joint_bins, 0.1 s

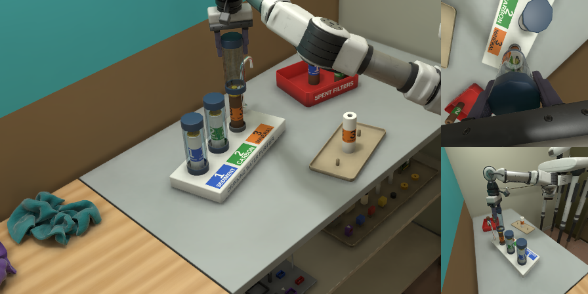R joints -46 116 96 62 64 97 -157, 843 142 1143, 1 0 -100, 63 78 1, 58. Torso joints 666. Base. Camera -279 1194 1949, 61 -53 -59, -70 -71 -8

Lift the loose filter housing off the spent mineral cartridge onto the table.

120 131 125 136 126 128 128 111 128 128 128 128
